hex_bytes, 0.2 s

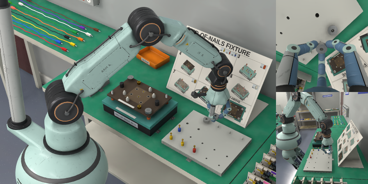R 249 1204 1276, -1 100 0, 50 0 87, 22, tips 0 -20 146, 17 9 146, -17 9 145. Base. Camera 2081, -3 64 77, 100 5 0

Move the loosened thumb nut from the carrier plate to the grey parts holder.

7728088F77FF7F09B9F1E800800800800800800800800800800800800
